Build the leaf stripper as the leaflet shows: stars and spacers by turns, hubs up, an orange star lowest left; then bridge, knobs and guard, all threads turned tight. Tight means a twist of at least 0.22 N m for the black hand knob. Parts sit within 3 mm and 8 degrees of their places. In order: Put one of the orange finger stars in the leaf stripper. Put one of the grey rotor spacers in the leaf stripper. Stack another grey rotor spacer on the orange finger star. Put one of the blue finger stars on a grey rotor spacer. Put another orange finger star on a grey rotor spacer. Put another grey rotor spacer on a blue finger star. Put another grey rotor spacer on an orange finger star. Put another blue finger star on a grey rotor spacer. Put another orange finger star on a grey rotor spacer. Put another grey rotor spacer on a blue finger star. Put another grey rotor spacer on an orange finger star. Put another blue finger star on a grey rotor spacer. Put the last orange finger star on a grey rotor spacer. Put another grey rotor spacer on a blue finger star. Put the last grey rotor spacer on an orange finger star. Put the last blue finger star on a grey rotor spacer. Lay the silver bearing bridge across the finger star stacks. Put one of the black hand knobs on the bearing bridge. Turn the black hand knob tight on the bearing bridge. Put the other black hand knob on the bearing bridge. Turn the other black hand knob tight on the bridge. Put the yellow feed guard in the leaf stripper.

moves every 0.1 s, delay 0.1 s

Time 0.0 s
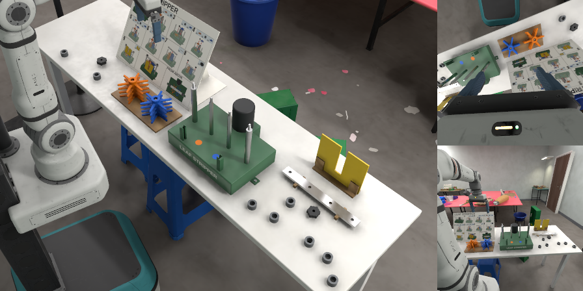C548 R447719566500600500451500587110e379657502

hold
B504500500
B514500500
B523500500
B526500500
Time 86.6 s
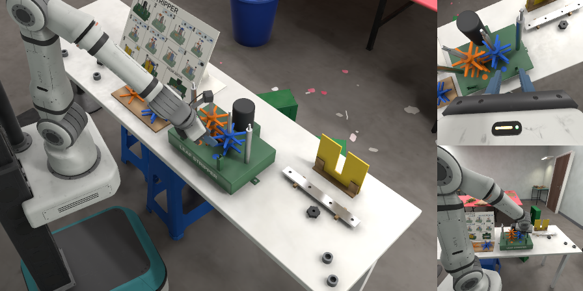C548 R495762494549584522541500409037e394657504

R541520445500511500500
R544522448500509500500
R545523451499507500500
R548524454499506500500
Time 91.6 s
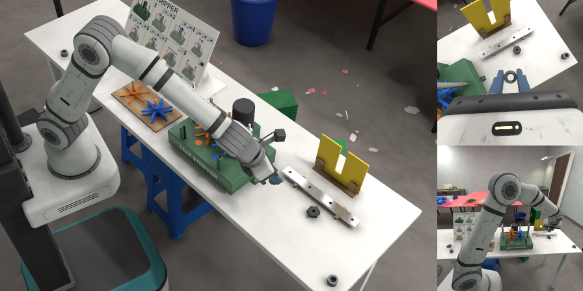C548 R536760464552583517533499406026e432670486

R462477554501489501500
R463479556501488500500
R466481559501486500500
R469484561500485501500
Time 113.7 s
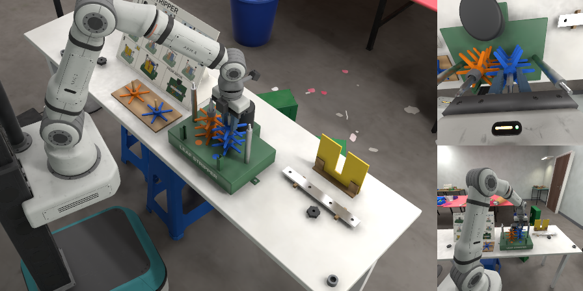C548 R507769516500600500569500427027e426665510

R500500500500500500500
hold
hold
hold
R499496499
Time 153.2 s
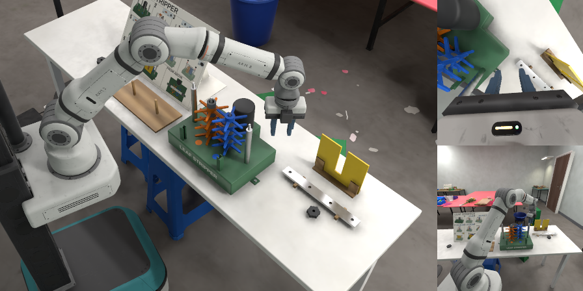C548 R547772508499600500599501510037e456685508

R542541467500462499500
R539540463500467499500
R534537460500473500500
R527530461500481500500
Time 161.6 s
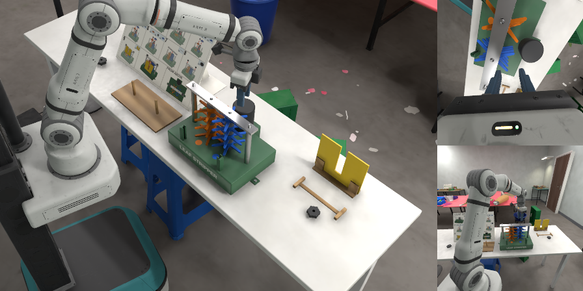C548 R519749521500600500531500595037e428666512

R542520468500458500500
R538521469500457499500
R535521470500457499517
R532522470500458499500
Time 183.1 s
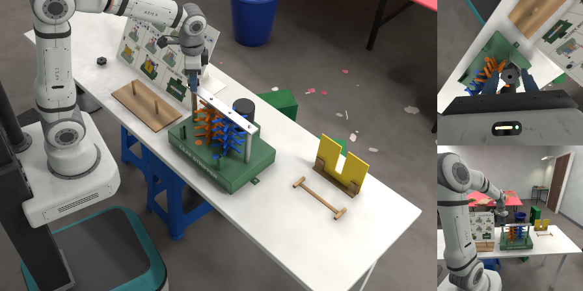C548 R479754545500600500486500599047e401658512

R500500500500439500500
R500499500500439500500
R500500500500439500500
R500500500500439500500
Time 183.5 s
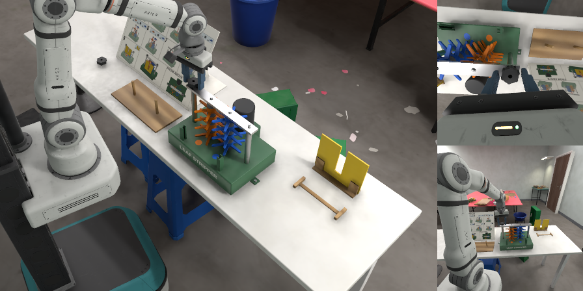C548 R480754545500600500421500562047e401658512

R500500500500439500500
R500500500500440500500
R500500500500440500500
R500500500500439500500
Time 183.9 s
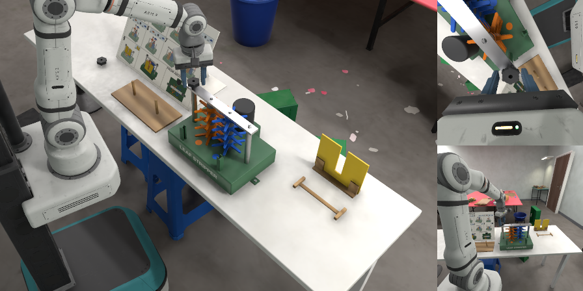C548 R480754545500600500405500470047e401658512

R500499500500445500500
R500499500500457500500
R500500500500473500478
R500500500500487500500
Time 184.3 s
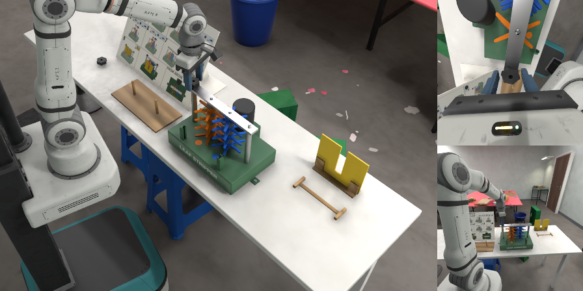C548 R480753545500600500452500412047e401658512

hold
hold
hold
hold
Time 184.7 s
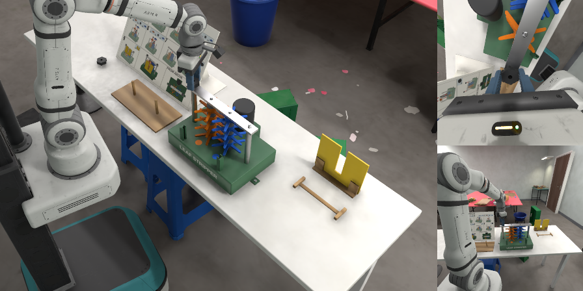C548 R480754545500600500462500407035e401658512

hold
hold
R500500501500515500500
R500500501500531499500
R500500501500546499500
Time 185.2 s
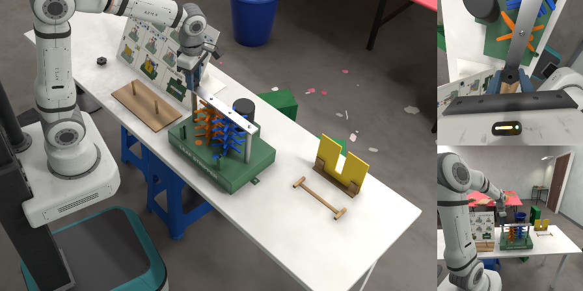C548 R480754545500600500450500413035e401658512

R500500501500556500500
R500500501500561499500
R500500501500562499500
R501500501500562500500
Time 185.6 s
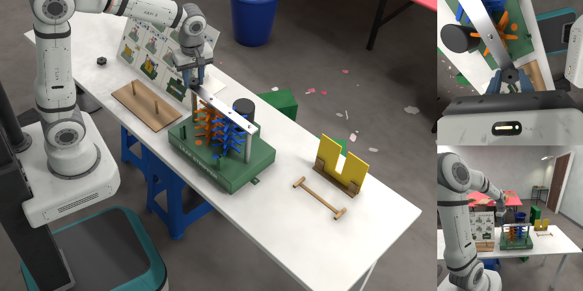C548 R479754545500600500404500472035e401658512

R501500501500562500500
R501500501500562499500
R501500501500561500500
R501500501500561500500
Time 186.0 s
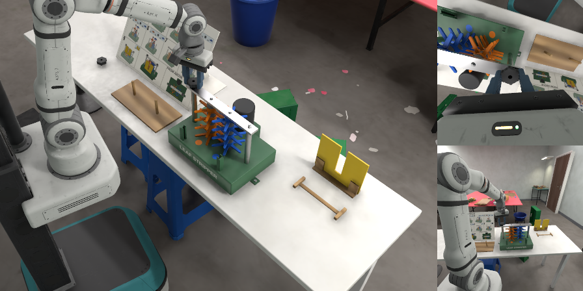C548 R479754545500600500417500555035e401658512

R501500501499562500500
R501500501500562500500
R501500500500562500500
R501500500499562500500
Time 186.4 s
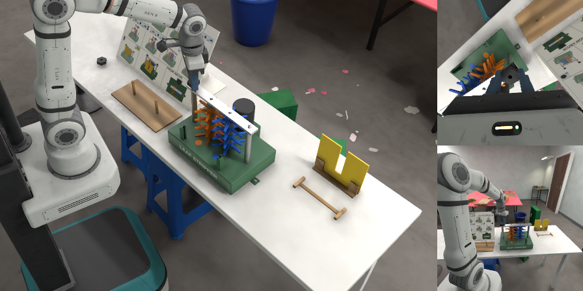C548 R479754545500600500488500599035e401658512

R501500500499562500500
R501500500500562500500
R501500500500562500500
R501500500499562500500
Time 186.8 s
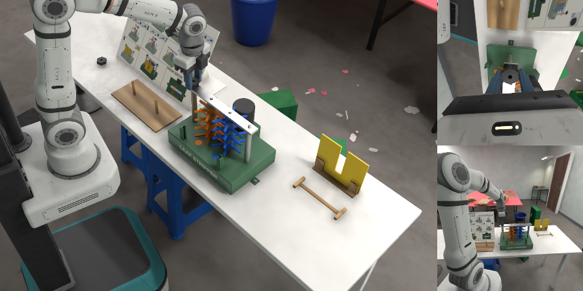C548 R479754545500600501568500573035e401658512

R501500500499562500500
R501500500500561500500
R501500500500561500500
R501500500500561500500
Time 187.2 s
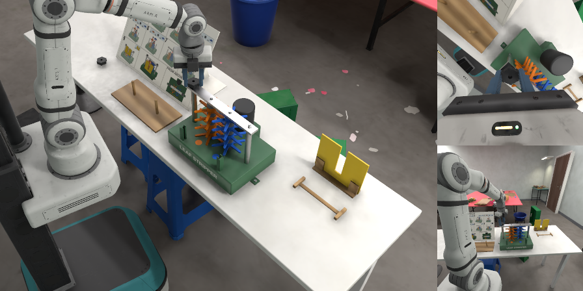C548 R479754545500600501600500495035e401658512

R501500500500559500500
R500500500500549500500
R500500500500536500500
R500500500500520500500
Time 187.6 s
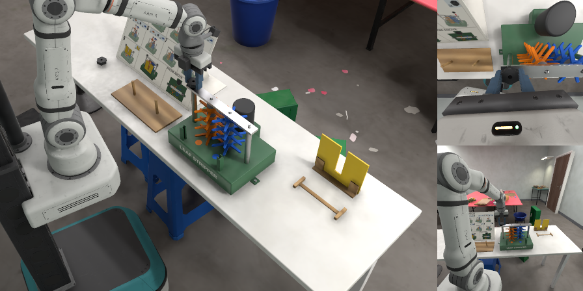C548 R480754545500600500569500428035e401658512

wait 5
R500501500
hold
hold
R500501500500500500512
hold
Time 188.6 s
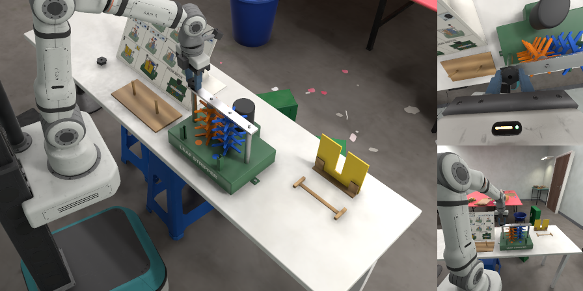C548 R480754545501600500561500420035e401658512

hold
hold
R500500500500492500500
R500500500500478500500
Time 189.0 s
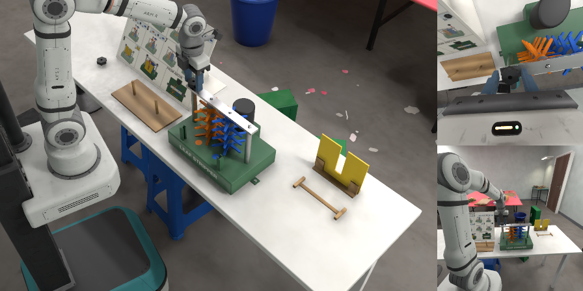C548 R480754545500600500561500420047e401658512

R500500500500463500500
R500499500500450500500
R500499500500442500500
R500500500500439500500
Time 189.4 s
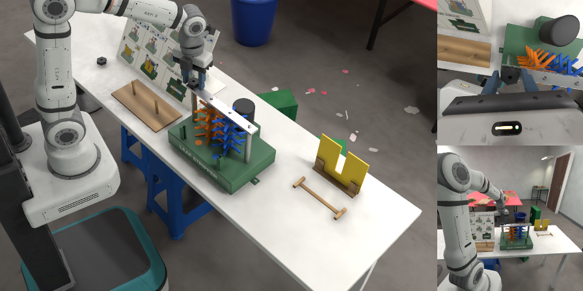C548 R480754545500600500590500457047e401658512

R500500500500439500500
R500500500500440500500
R500500500500440500500
R500500500500439500500
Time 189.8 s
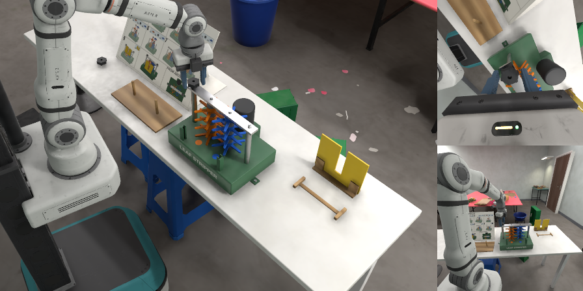C548 R480754545500600500591500541047e401658512

R500500500499439500500
R500500499499439500500
R500500500500439501500
R500500500500439501500
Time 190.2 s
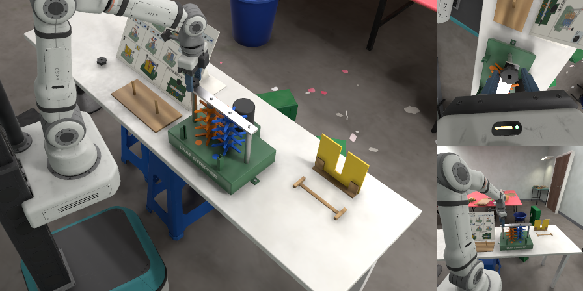C548 R480754545500600500528500596047e401658512

R500500500500439500500
R499500500500439500500
R500499499500440500500
R500499500500440500500
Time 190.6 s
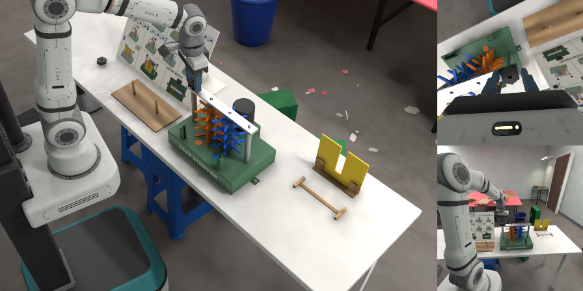C548 R479754545500600500445500584047e401658512

R500500500500439500500
R500500500500439500500
R500500500500439500500
R500500500500439500500
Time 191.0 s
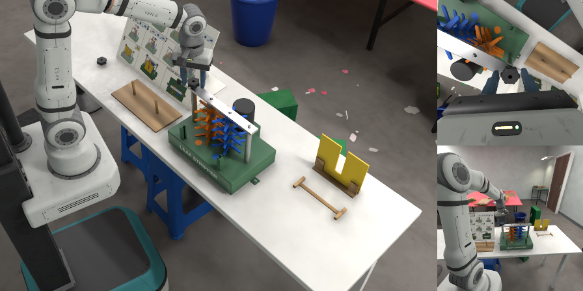C548 R480754545500600500401500513047e401658512

R500500500500439500500
R500500500500439500500
R500500500500446500500
R500499500500457500500
